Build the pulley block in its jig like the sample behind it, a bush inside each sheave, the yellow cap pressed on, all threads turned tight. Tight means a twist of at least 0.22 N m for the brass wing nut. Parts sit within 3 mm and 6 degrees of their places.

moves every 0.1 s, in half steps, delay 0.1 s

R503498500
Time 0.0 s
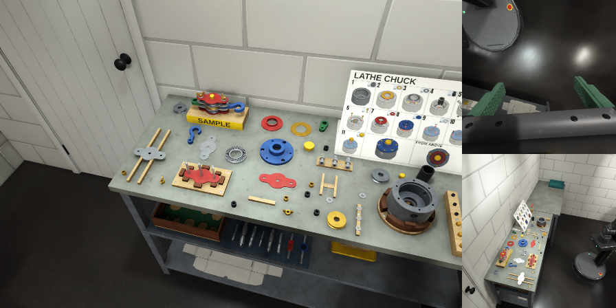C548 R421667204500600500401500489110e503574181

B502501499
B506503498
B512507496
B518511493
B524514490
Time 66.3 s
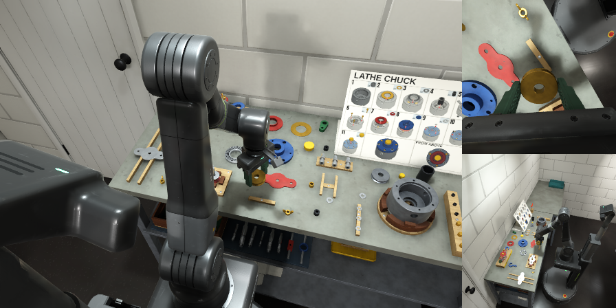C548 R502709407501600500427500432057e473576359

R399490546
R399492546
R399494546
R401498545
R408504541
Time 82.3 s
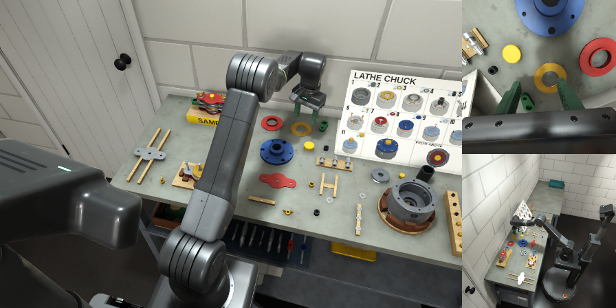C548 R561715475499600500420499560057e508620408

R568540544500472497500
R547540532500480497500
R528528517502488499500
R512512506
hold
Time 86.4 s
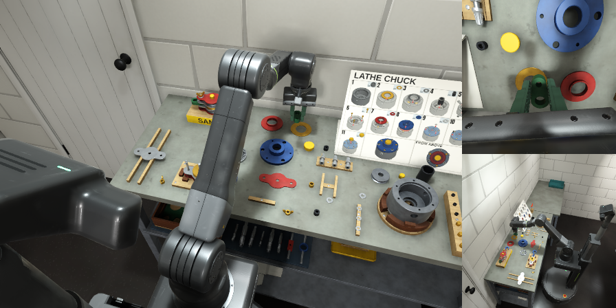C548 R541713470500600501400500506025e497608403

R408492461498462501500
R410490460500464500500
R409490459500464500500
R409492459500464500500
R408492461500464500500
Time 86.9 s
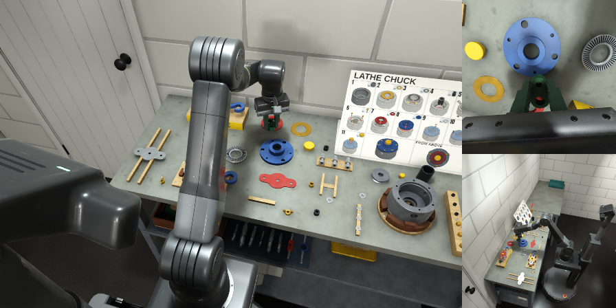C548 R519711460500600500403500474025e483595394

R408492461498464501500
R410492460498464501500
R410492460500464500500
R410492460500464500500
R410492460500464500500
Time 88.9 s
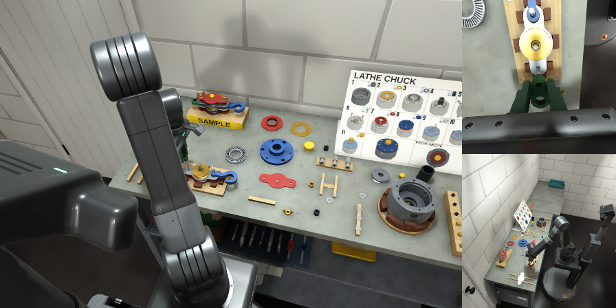C548 R447709430500600500470500405025e452580369

hold
hold
R503500498
hold
hold
R502498499
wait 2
R500500497500500503500
R500502497502500506500
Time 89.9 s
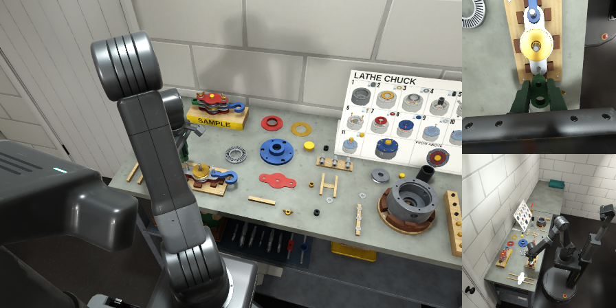C548 R447709429499600500470500405025e452581369

R503504498503500508500
R503504498502500506500
R502510499
R502516499
R502516499
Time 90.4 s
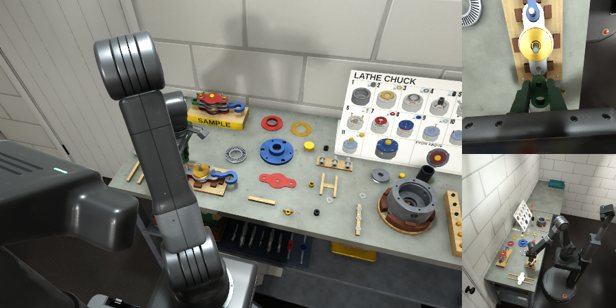C548 R448712429495600501470500405025e453581371

R503514498
R503514498
R502516496
R502528496499500496500
R500540497498500491500
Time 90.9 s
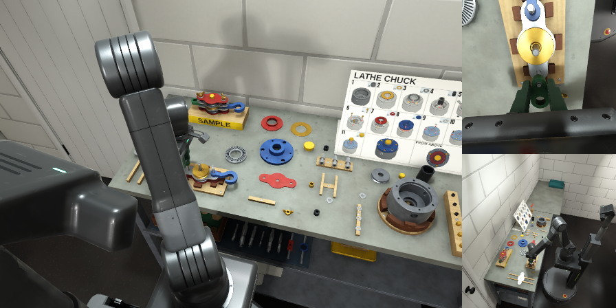C548 R448718429496600501470500405025e451584375

R500536497497500492500
R502526499
R502512499
hold
hold
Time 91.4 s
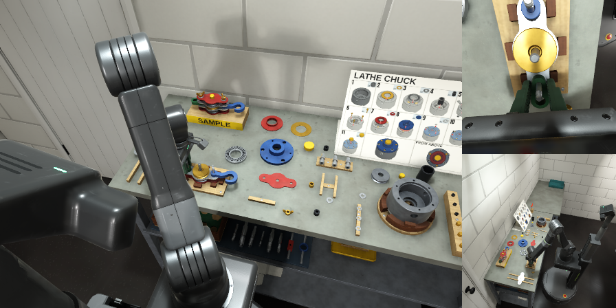C548 R448724429500600500470500405025e448587380

R500500497500500500513
hold
hold
hold
hold
hold
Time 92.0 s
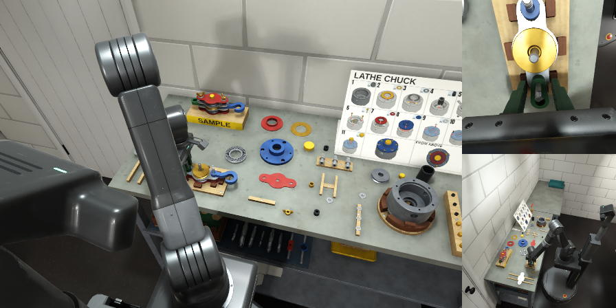C548 R448724429500600500470500405038e448587380

R502490499
R502474499
R502452499
R500434497
R484436509500500500510
R456456531
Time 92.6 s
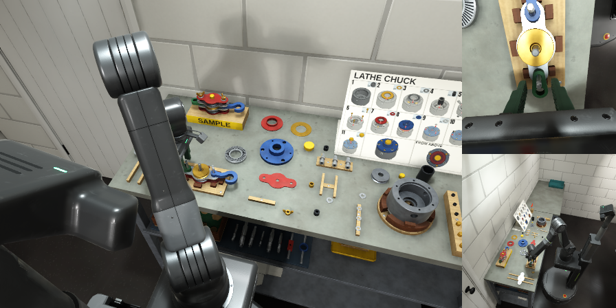C548 R446711430499600500470500405038e451582371

R430482550499500498523
R416504558
R413518561500500500512
R413522561
R418528557501500502506
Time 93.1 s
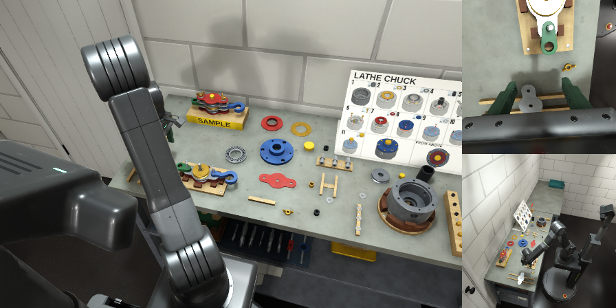C548 R424712446501600499470500405073e439589381

R424540552
R438542541
R459534528
R478520514
R494508505
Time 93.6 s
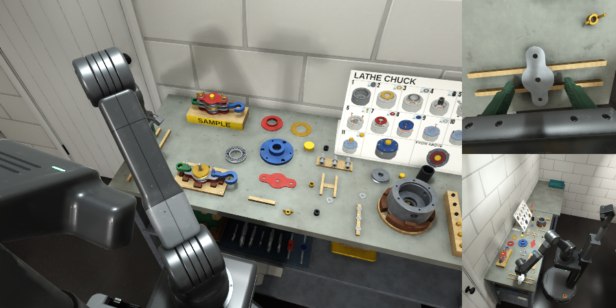C548 R409722456500600499470499405079e429600391

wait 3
R500498497
hold
hold
R502496496
hold
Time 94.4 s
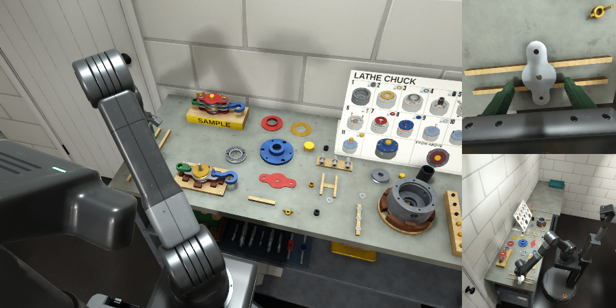C548 R409722456500600500470500405079e429600391

R500498497
hold
R500502497
R500512497
R499524498500498500500
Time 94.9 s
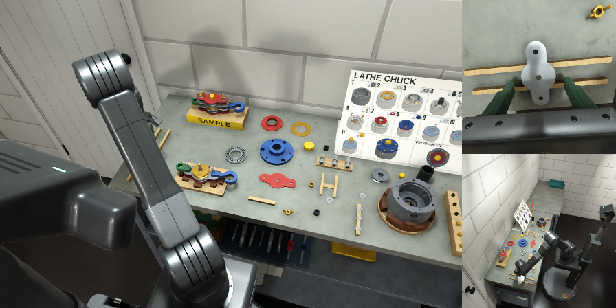C548 R409724456500600500470500405079e429601391

R500532500
R500532500
R502524499
R502514496
R502506496
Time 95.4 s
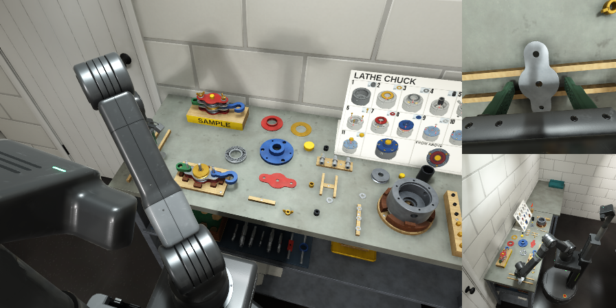C548 R409731456500600500471500404079e427605395

hold
hold
R502498499500500500477
hold
hold
R500498497
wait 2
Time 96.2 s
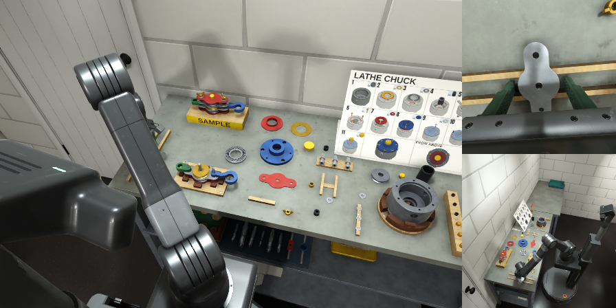C548 R409731456500600499471499404079e427605395

hold
hold
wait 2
R502478499
R503456498
R514434489
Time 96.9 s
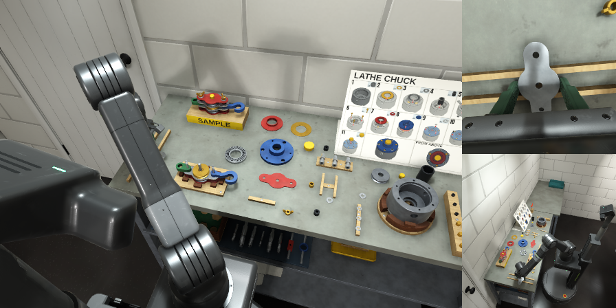C548 R409728456500600500471500404065e428603393

R532422479
R554430465
R569450455
R580464450
R584472449
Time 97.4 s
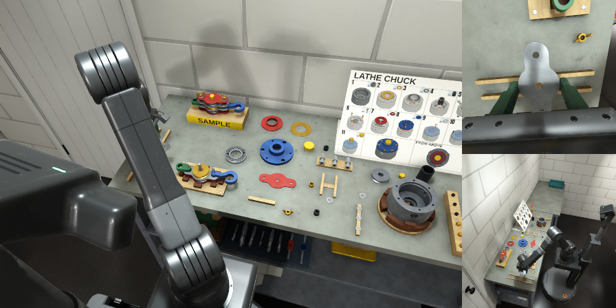C548 R424711447500600500471500404065e440589381

R586480448
R585486446
R585490446502500499500
R585492446
R582498449
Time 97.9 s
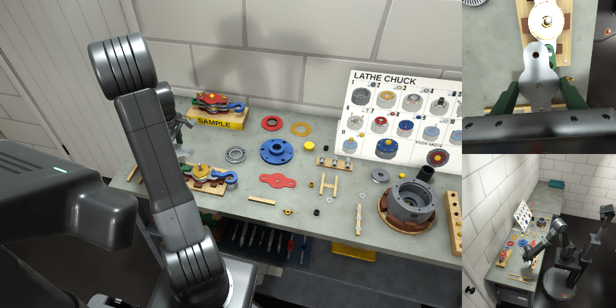C548 R447708433500600500471500404065e452581370

R575504453
R556506465
R538506477
R519502488
hold
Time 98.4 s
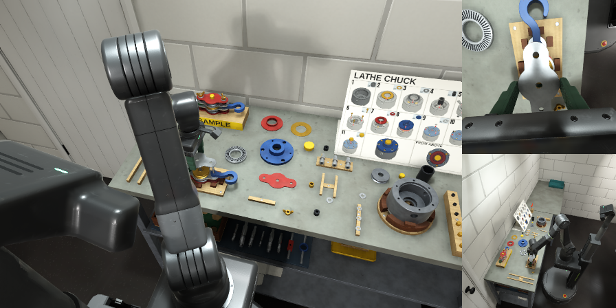C548 R461710425500600500471500404065e458579367

R499498498500502500500
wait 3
R502498499
hold
R503498500
hold
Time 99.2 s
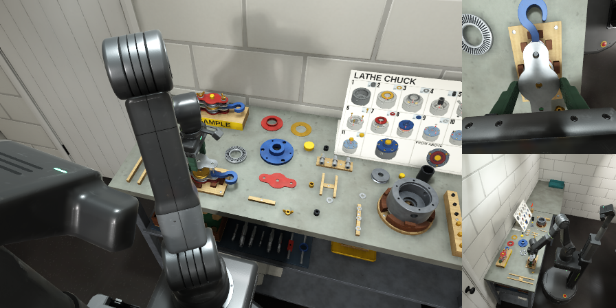C548 R461710425500600500470500405065e458579367

hold
hold
R499508498
R499518498
R499520498
R500520497500498500500
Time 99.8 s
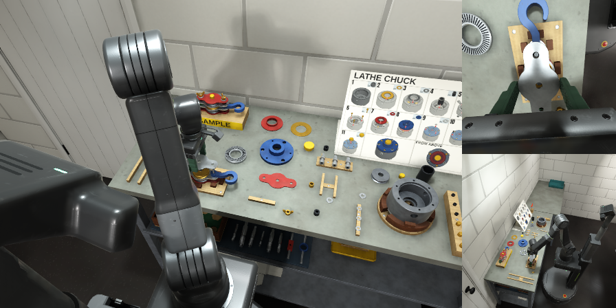C548 R461713425500600500470500405065e457580370

R500528497
R500534497
R500530497
R500520497
R502508499
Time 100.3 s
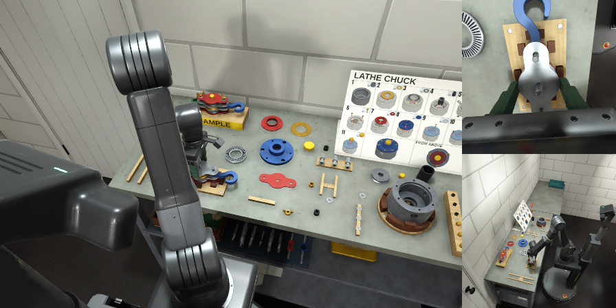C548 R461721425500600500471500404065e455584376

hold
hold
R502502499500500500513
hold
hold
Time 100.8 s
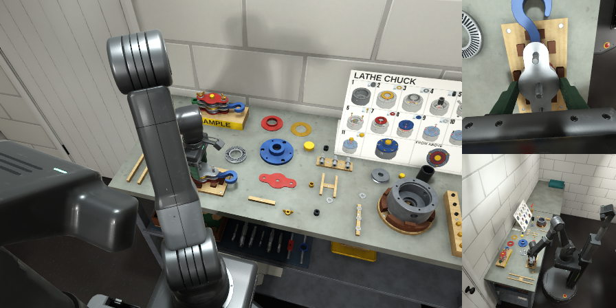C548 R461721425500600500471500404065e455584377

hold
hold
hold
R500496497
R500486497
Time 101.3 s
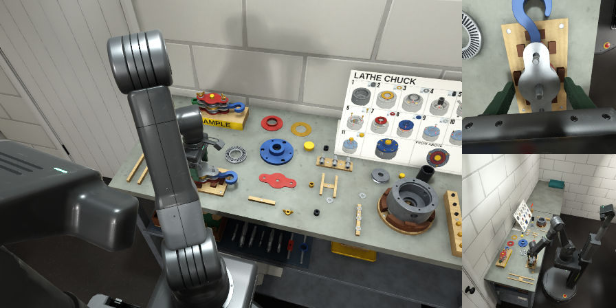C548 R461721425500600500471500404078e455584377

R500472497
R500456500
R506446498500500500495
R537450492
R573462487500500500488
